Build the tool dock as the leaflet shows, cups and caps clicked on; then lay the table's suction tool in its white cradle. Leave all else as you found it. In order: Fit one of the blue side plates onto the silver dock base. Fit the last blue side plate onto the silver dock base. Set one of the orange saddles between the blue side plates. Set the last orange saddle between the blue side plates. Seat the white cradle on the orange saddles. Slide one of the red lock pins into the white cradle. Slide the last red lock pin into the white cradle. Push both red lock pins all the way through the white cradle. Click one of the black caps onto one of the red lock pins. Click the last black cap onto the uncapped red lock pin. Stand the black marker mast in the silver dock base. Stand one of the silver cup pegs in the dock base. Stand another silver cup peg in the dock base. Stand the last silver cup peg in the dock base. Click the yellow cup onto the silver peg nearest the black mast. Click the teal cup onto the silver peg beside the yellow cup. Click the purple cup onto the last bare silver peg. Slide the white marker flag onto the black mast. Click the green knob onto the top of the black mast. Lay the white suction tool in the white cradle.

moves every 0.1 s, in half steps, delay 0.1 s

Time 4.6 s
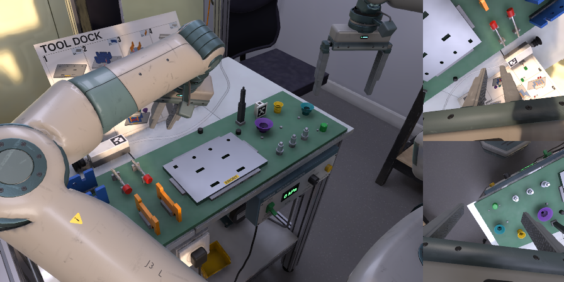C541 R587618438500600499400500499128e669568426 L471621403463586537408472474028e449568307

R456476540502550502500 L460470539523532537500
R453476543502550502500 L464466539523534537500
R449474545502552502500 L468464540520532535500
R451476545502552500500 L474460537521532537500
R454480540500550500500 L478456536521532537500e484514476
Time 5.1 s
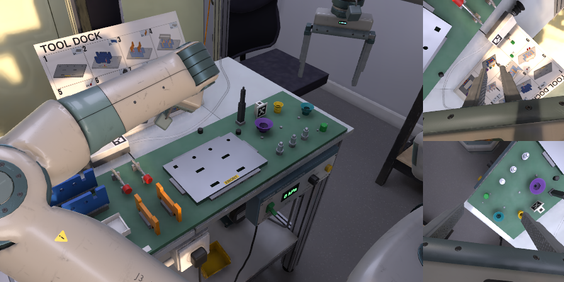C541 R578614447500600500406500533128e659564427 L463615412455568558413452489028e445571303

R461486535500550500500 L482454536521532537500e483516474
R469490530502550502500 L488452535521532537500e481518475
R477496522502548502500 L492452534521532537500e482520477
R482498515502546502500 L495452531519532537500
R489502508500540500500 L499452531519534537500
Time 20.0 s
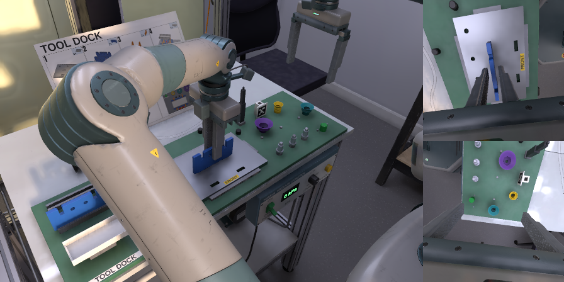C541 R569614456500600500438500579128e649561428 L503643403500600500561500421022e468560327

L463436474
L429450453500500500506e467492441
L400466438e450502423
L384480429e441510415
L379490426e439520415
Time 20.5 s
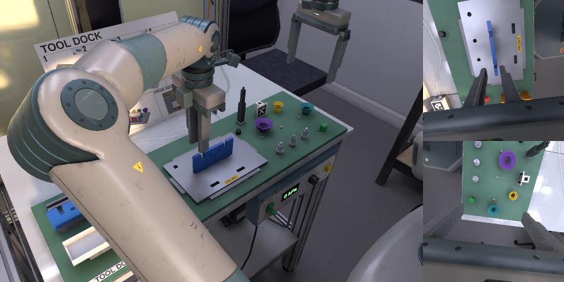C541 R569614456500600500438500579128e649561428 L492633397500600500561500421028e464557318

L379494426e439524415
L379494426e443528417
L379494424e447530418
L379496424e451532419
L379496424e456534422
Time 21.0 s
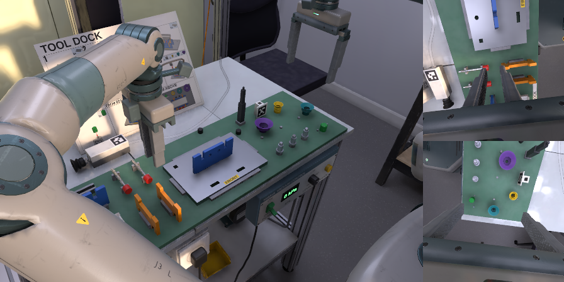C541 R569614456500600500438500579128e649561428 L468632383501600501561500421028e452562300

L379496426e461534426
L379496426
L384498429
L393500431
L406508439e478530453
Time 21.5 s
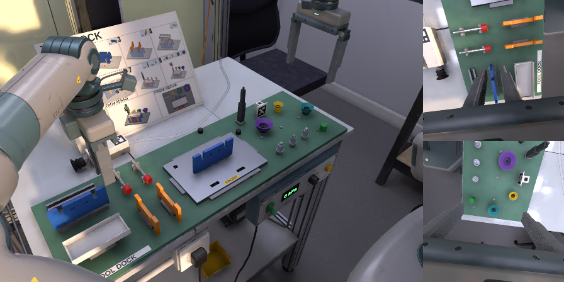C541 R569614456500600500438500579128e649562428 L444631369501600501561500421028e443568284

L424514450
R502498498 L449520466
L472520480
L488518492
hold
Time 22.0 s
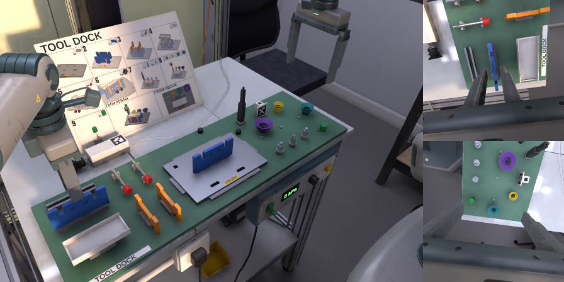C541 R569613455500600500438500579128e649561428 L432634361501600500561500421028e439574276

hold
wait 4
L504498499
hold
hold
hold
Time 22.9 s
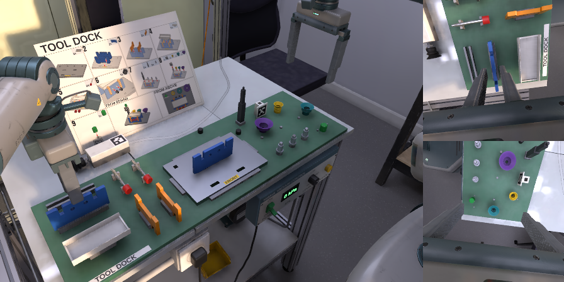C541 R569613455500600500438500579128e649561428 L432636361500600500561500421028e439574276

L502516500
L502534500
L502548498
L502550498
L504542497
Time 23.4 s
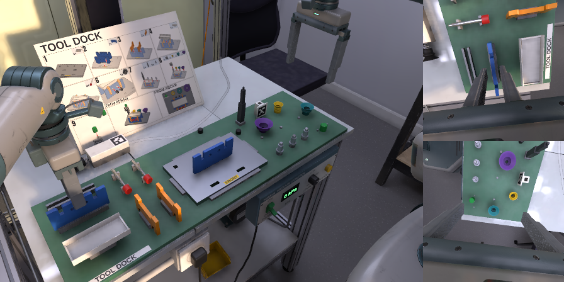C541 R569614455500600500438500579128e649561428 L432641361500600500561500421028e438576276

L504532497
hold
hold
hold
hold
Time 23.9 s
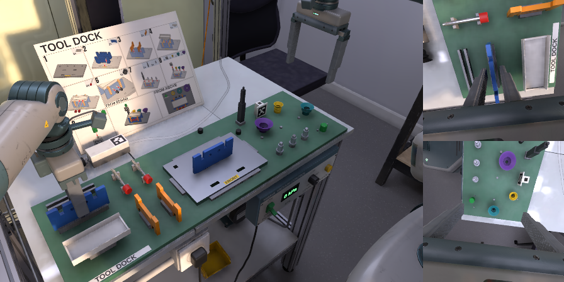C541 R569613455500600500438500579128e649561428 L432646361500600500561500421028e437579276

L502498498500500502472
hold
hold
hold
L502488498
L502468498
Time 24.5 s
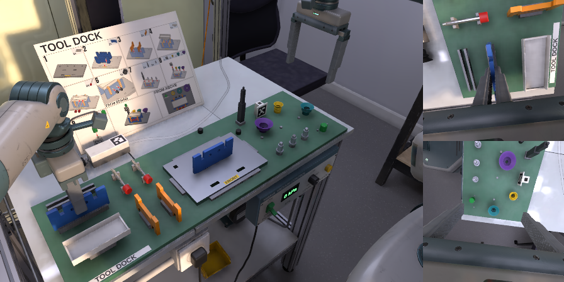C541 R569614455500600500438500579128e649561428 L432646361500600500561500421008e437579275

L511440502
L524414508
L552410519
L587426532
L613452541e531452549
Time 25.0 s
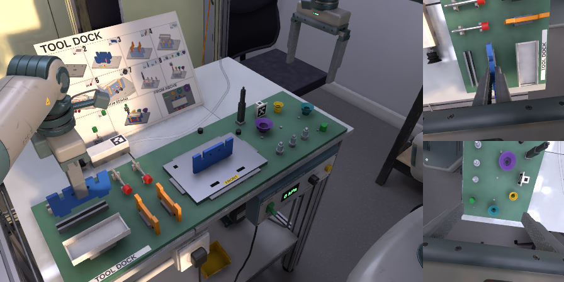C541 R569613455500600500438500579128e649561428 L436634363500600500561501421008e439575277

L630478548e532456557
L636492549e533458561
L639500551e536462567
L639502551e539464572
L639506551e542464576
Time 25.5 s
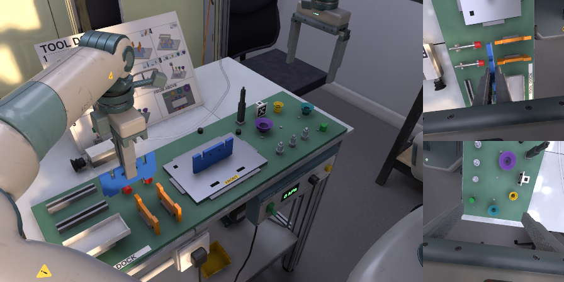C541 R569614455500600500438500579128e649561428 L462630372499600500561501421008e446565287

L641506551e546464579
L641506551e551466583
L641506551e557468585
L639506551e562470587
L634510550e564474586
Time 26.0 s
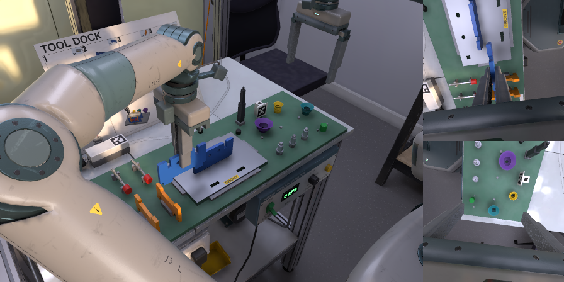C541 R569614455500600500438500579128e649561428 L489631382499600500561501421008e456558302

L628518547e563480584
L608530538e554492576
L580542527e535502563
L549546516e518510546
L525542506e505512530
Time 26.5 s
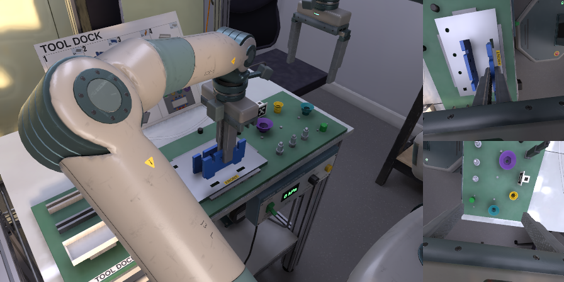C541 R569614456500600500438500579128e649561428 L511637391499600500561500421008e468554318

L510532500e499512516
Le497508509
hold
L500500498
hold
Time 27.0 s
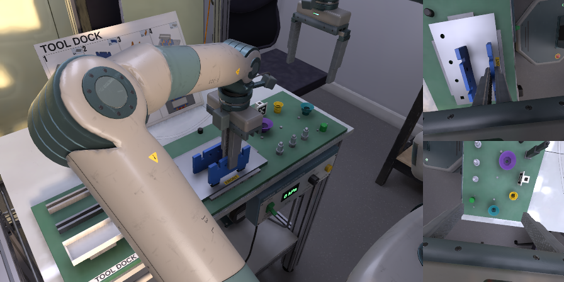C541 R569614456500600500438500579128e649561428 L513642391499600500561500421008e469555321

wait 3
L497498496
hold
hold
L497500496
L497504496
L498508498
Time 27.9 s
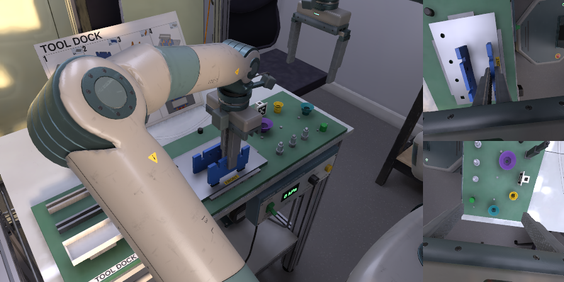C541 R569614456500600500438500579128e649561428 L513642391499600500561500421008e469555321

L500510498
L500512498
L500512498
L499512496
L497514496
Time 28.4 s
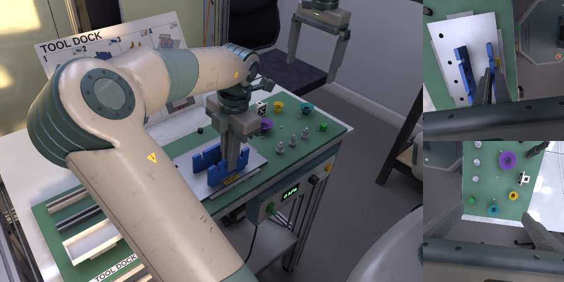C541 R569614456500600500438500579128e649561428 L513644391500600500562500421008e468556322

L497510496
hold
hold
L500498498500500500500
hold
hold
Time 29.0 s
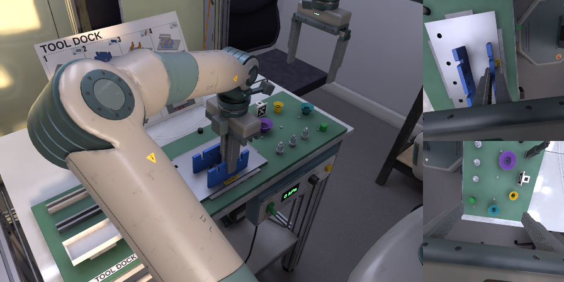C541 R569614456500600500438500579128e649561428 L513646391500600500561500421008e468557322

hold
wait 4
L500498498500500500514
hold
hold
hold
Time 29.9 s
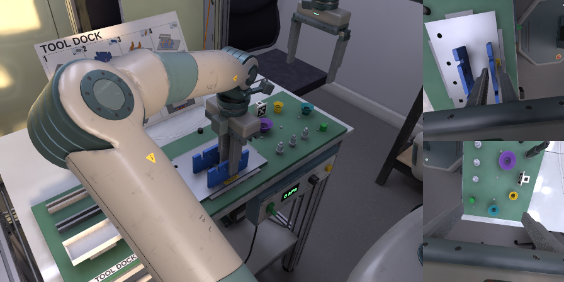C541 R569614456500600500438500579128e649561428 L513646392500600500562500421022e468557322

hold
L499486496
L499468496
L499452496500504500500
L499444496500510500500
L497450494500522500500
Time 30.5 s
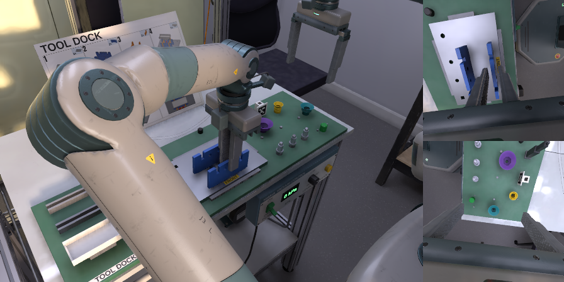C541 R569614456500600500438500579128e649561428 L513641391500600500561500421022e468556321

L493462493500534500506
L486474488500544500500e480512491
L479482483500550500500e474516488
L472486477500552500500
L465490472500552500500
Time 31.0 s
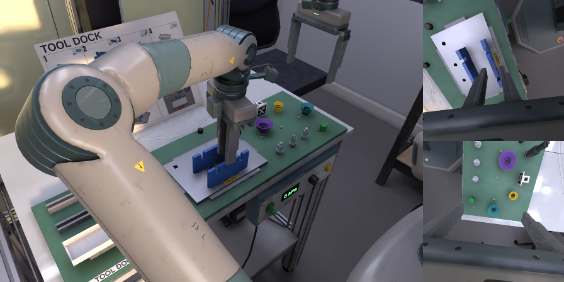C541 R569614456500600500438500579128e649561428 L511635390500600500539500408028e465556319

L456494467500552500500
L447498463500552500500
L442500459500552500500
L440502458500552500500e450536456
L442502457500552500500e456534457
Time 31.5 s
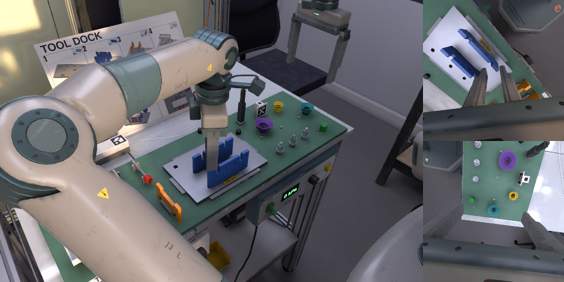C541 R569614456500600500438500579128e649561428 L501634384500600500504500400028e456562313

L444502459500552502500
L444504459500552502500
L440506456500552502500
L438506456500552500500
L440508458498552500500
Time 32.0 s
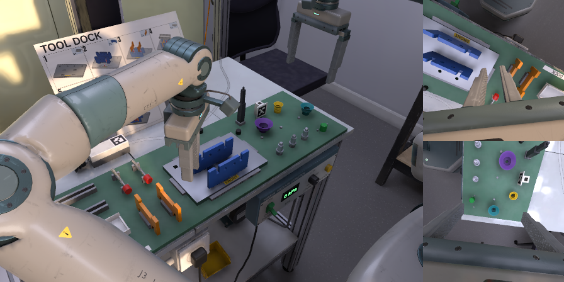C541 R569614456500600500438500579128e649562428 L490635376500600501468501405028e447569303

L449510462498552500500e467536463
L456510467498552502500
L467512473500552500500
L474512480500550500500
L483512487500544500500
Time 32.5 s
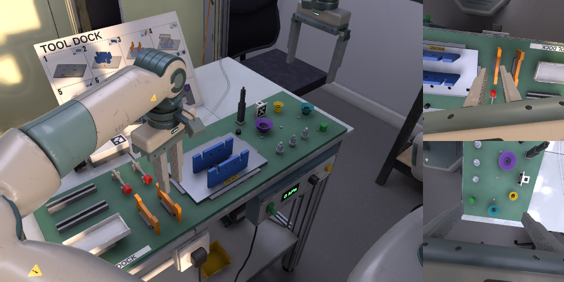C541 R569613455500600500438500579128e649561428 L480637370500600500437500422028e440577295

L490510492500538502500
L495510495500528502500
L497512496
L499512496500508500500
hold
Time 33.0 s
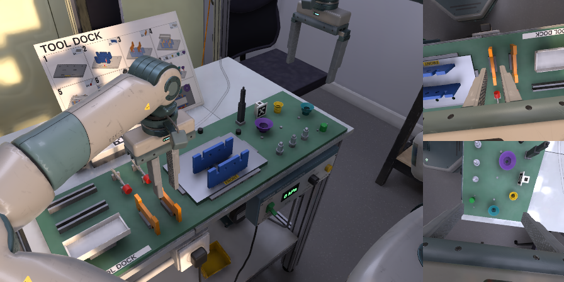C541 R569614455500600500438500579128e649561428 L478640368500600500422500438028e437581294

hold
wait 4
L502498500
hold
hold
hold
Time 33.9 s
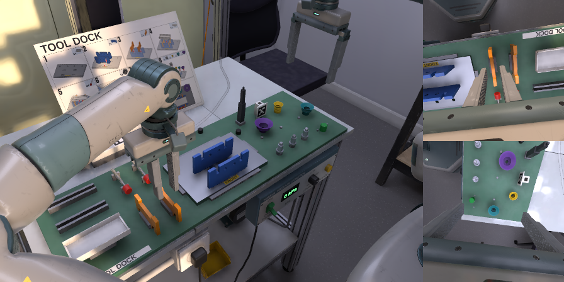C541 R569614455500600500438500579128e649561428 L478640368500600500421500438028e437582294

L502502498
L502518498e501502506
L502534498
L502546498
L502548500
L502542498
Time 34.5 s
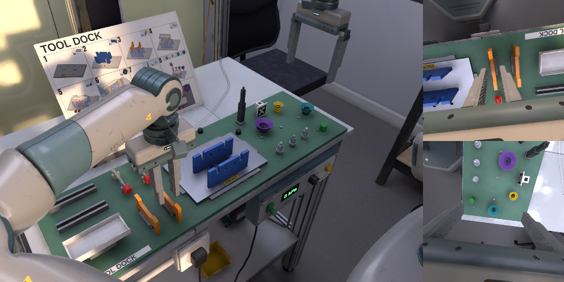C541 R569614455500600500438500579128e649561428 L478646368500600500421500438028e436583295

L502532498
L502518498
hold
hold
hold
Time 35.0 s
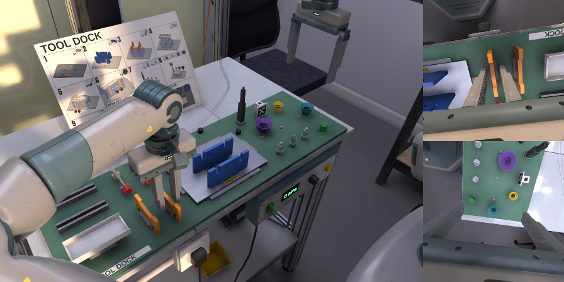C541 R569614455500600500438500579128e649561428 L479651368500600500421500438028e435586295

L502500500500500500472
hold
hold
hold
L500488498
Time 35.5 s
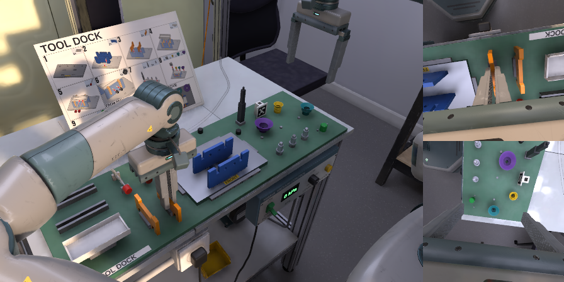C541 R569613455500600500438500579128e649561428 L479651369500600500421500438007e435586295

L500468498
L505440503e515470504
L516414511e525454514
L535404528e537444538
L560412551e548444567
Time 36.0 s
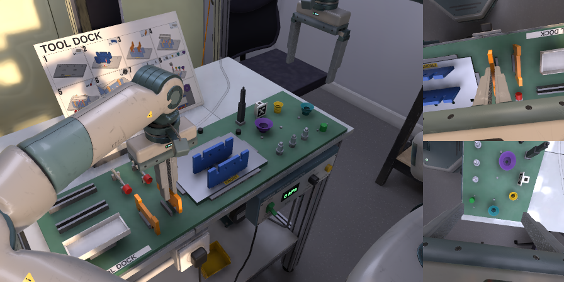C541 R569613455500600500438500579128e649561428 L480642370500600500421500438007e437582295

L579432571e558448591
L594452587e566454608
L600466594e570462614
L604474596e575468615
L601482592e576476611
